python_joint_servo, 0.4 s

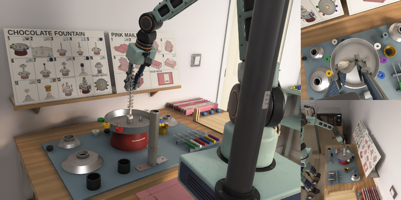R joints 27 14 49 113 -25 35 27, 540 135 1115, 42 8 -90, 18 -98 0, 24. Torso joints 402. Base. Camera -390 497 1358, 86 -42 -29, -42 -90 5
arm.servo_j([0.474, 0.244, 0.860, 1.966, -0.443, 0.614, 0.466])
arm.gripper.move(0.024)
torso.move(0.402)
base.move(0.000, 0.000, 0.000)

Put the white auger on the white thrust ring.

arm.servo_j([0.448, 0.256, 0.836, 1.984, -0.482, 0.580, 0.503])
arm.gripper.move(0.000)
